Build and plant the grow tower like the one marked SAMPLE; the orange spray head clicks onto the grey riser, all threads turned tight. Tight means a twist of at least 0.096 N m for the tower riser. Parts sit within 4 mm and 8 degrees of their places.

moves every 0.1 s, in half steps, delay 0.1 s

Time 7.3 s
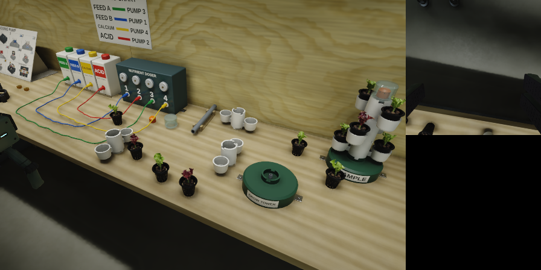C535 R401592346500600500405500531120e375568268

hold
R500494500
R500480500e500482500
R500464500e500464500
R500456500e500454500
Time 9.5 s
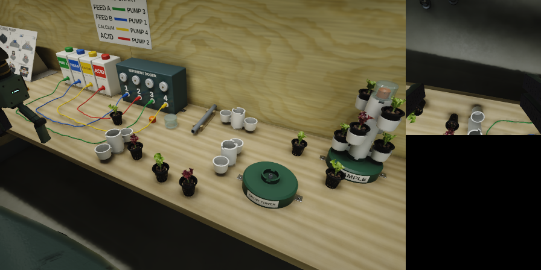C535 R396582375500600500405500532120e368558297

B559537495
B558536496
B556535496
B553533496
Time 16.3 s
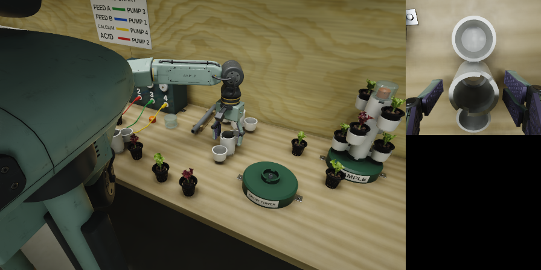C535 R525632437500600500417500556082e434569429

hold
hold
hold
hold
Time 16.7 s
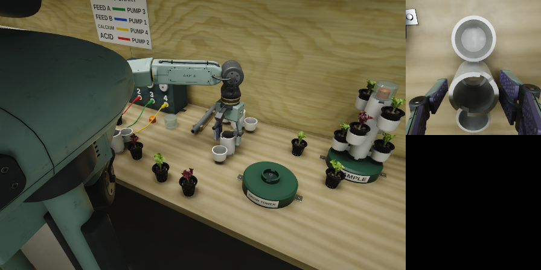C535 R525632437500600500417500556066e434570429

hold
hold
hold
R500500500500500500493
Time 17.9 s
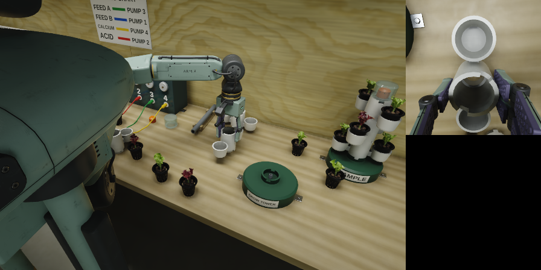C535 R525626436500600500419500558055e435568429

R526468461500536500500e524484496
R527478459500540500500e526492498
R525488459500540500500e526498500
R525490459500538500500
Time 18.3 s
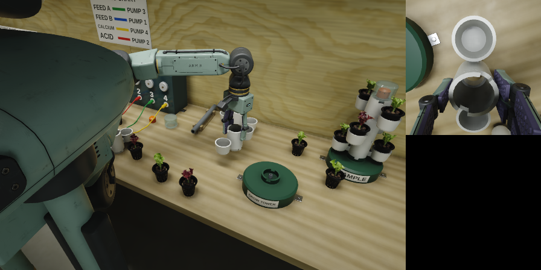C535 R530620428500600500437500578055e439565428

R525490459500538500500
R528488461498538500500
R528488461498538500500
R527490459500538500500e530498497
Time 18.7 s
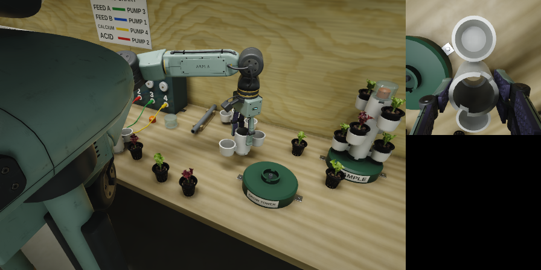C535 R536618419500600500461500592055e445565428

R525490459500538500500e530494495
R525488459500538500500
R526488461500538498500
R528490461500538498500
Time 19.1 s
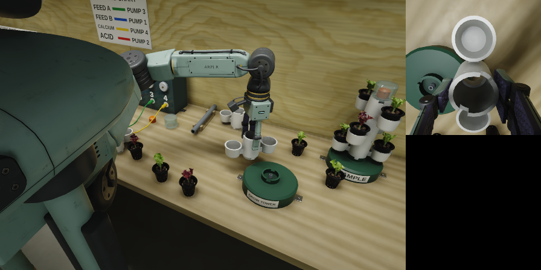C535 R541615411500600500488500599055e452565427

R527490459500538500500
R527490459500538500500
R527490459500538500500e533498492
R525492459500538500500e535496490
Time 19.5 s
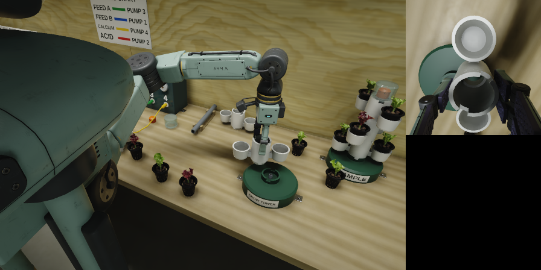C535 R547613402500600500515500599055e459566426

R525494459500538500500e537498490
R526496461500536500500e535502490
R523504466500532500500
R518512473500526500500
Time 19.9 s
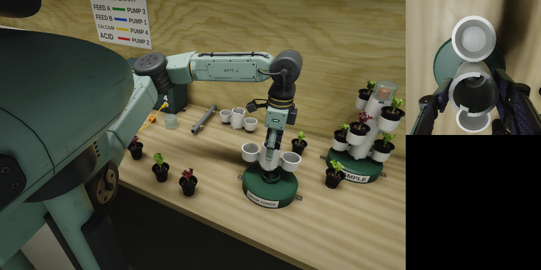C535 R552612394500600500541500591055e467565424

R510512486
R503504495500504498500
hold
hold
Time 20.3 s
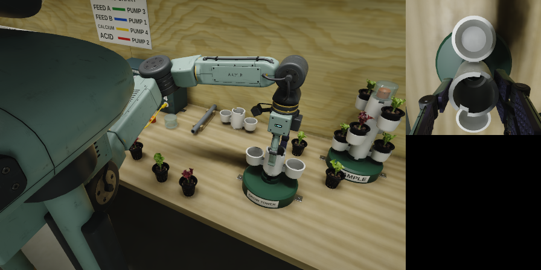C535 R554614391500600500549500587055e470567423

R500502500
R500506500
R498508500
R498510502
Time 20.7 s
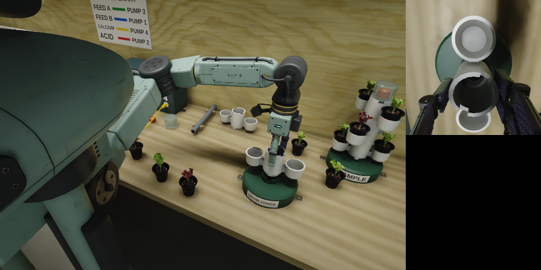C535 R554615391500600500549500587055e470567423

R498510502500502500500
R498512500
R500512500
R500510500
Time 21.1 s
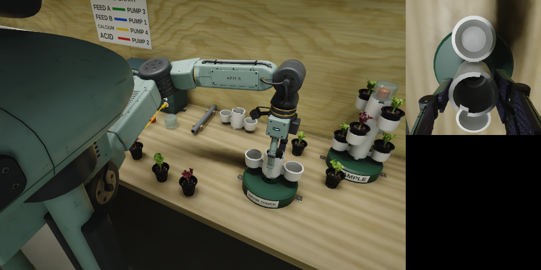C535 R553618391500600500550500587055e470569424

R500510500
R500512500
R500512500
R500512500500500502500
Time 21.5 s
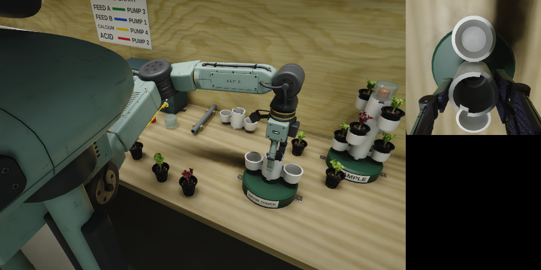C535 R553620392501600500550500587055e469570424

R500508500
hold
hold
R500500500
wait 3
R500500500500500500519
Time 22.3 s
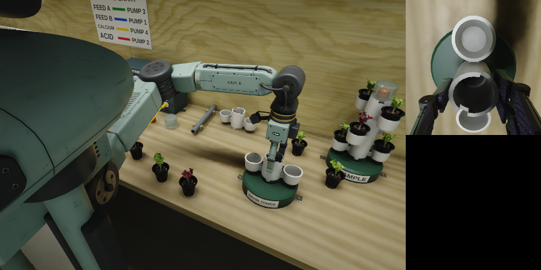C535 R554621391500600500550500587055e470571424

hold
hold
hold
hold
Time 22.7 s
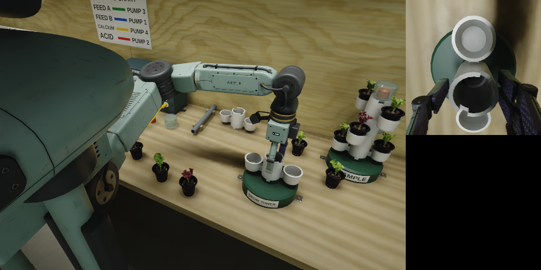C535 R554621391500600500550500587071e470571424

hold
R500498500
R500482500
R504464499500498500500
R518444499499490496500
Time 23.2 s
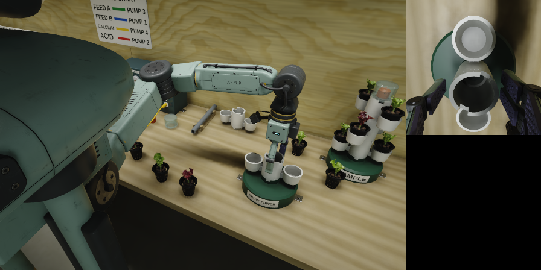C535 R554620391500600500550500587075e470570424

R538436499499482494505
R557456500499474492500e535474478
R569484500498470490500e541484477
R575508501500466490500
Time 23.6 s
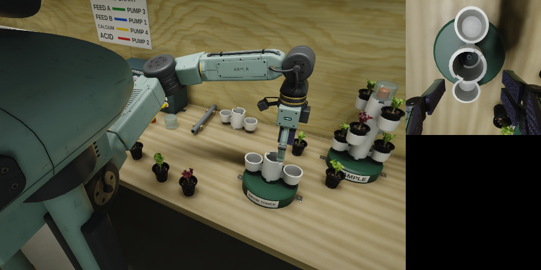C535 R561608391504600499539499592079e475565421

R575518501500466488500
R577520501500466488500
R573520502500466488500
R573520502500466488500e541506477
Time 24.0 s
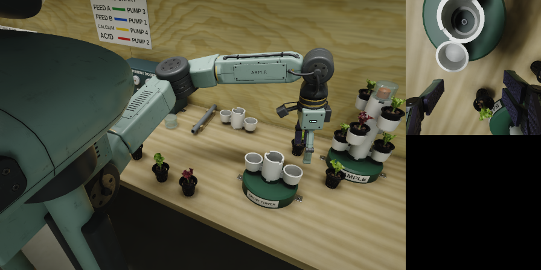C535 R576611391511599500516498599080e484566416

R575520501500466488500e542504473
R575520501500466488500e546508470
R575522501500466488500e542516471
R565518501498470488500e538512473
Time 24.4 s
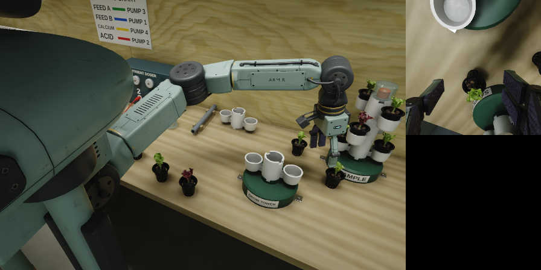C535 R592615391518598503491498600080e494568410

R551514501498476490500
R531508503501486494500
R513504502
hold
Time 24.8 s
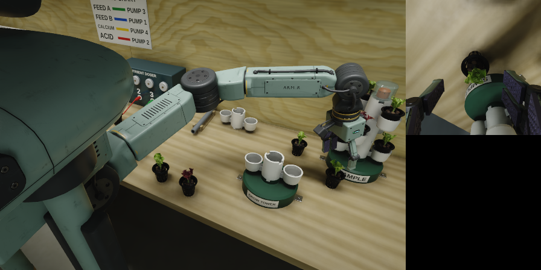C535 R603617392523597506474500597080e501570405

hold
R504516501
R509534505
R511552506
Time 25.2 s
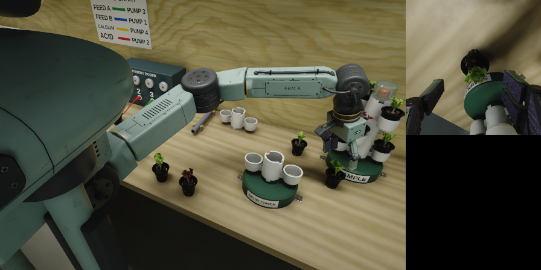C535 R603618392523597506474500597080e501571404

R509558507
R507560503e501526504
R502558502e501520504
R500548500
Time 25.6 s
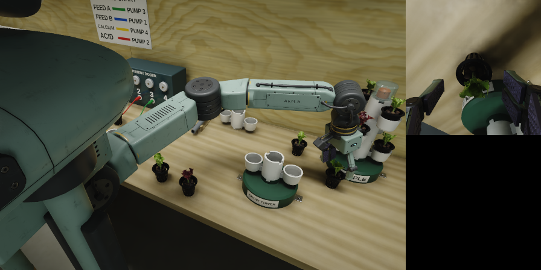C535 R605630393523597506474500597080e502577405

R500532500
R500516500
hold
hold
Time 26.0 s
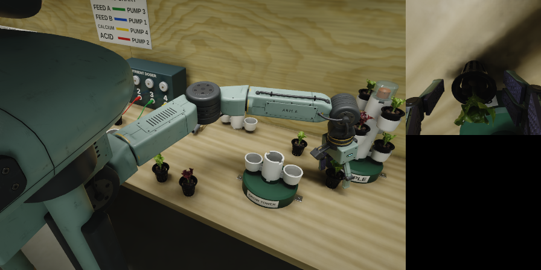C535 R605638393523597506474500597080e502580405

R500500500500498500472
hold
hold
hold
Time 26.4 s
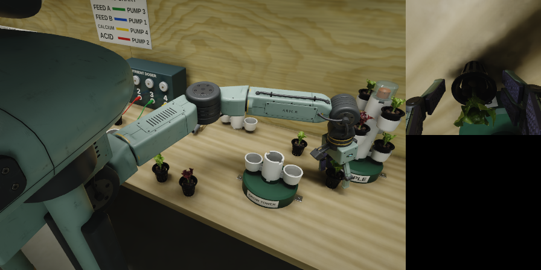C535 R605638393523597507473500596073e502580405

hold
hold
hold
hold
R498474500500502500500
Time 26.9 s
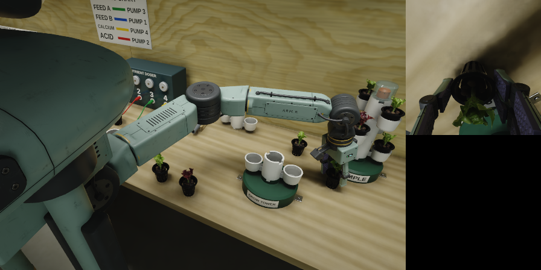C535 R605638393523597507473500596055e502580405

R491448497500504500500
R468424493500514500500
R445420487500524500500e453460532
R424422483498532500500e436456541
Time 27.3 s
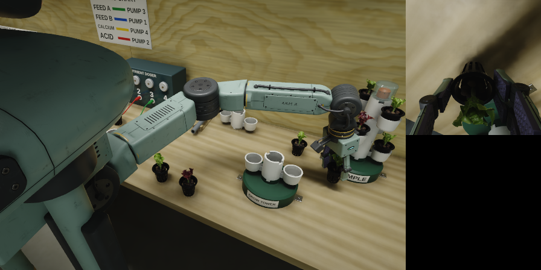C535 R603629392524597506478500597055e500576407

R413432478498536500500
R407436477498540502500
R407440477498540502500
R406446475500542502500e430478530
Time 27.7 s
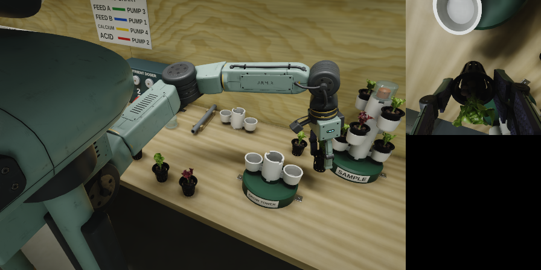C535 R586614388525597500502500600055e485569416

R413462478500538502500
R436494485498528502500
R464524490498516502500
R485528494
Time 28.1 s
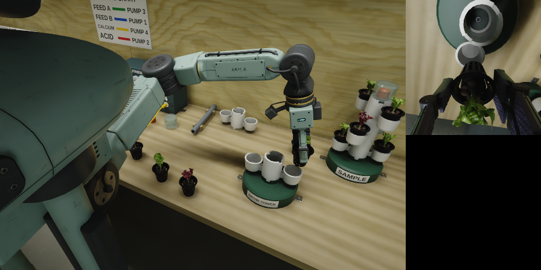C535 R568606384524597494527499596055e472567422

hold
hold
hold
R500516502
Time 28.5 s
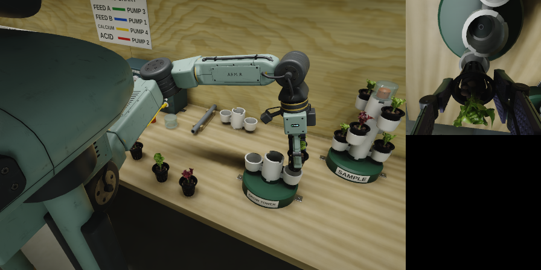C535 R567610384523597493530500595055e471569423

R500532502
R500544502
R500542500e497514505
R500538500
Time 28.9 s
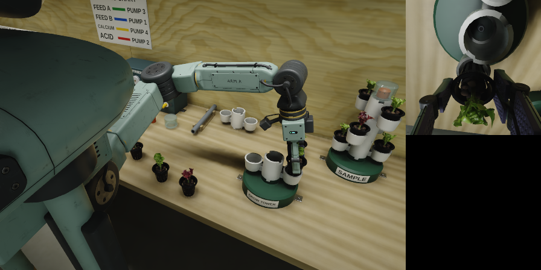C535 R567616384523597493530500595055e471572424

R500526500
R500514500
R500504500
hold
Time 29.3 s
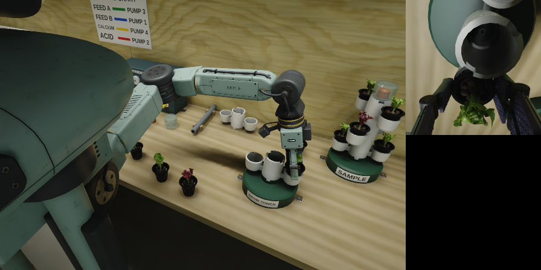C535 R567621384523597493530500595055e471574424

hold
hold
R500502500500502500519
hold
hold
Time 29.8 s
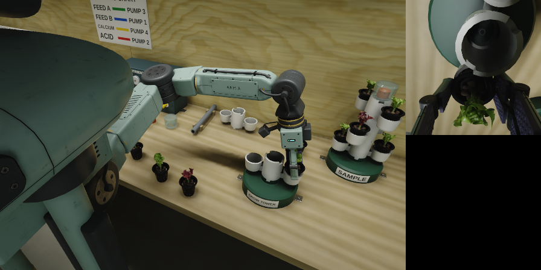C535 R567621384523597493531500595055e471574424

hold
hold
hold
hold
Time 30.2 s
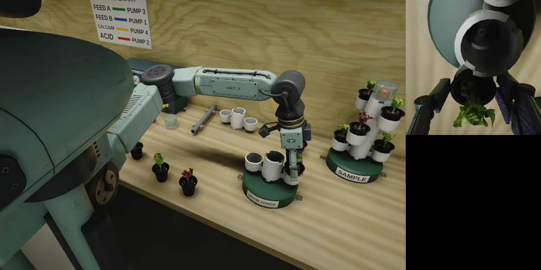C535 R567621384523597493531500595067e471574425

hold
R500496500
R500478500
R500454502
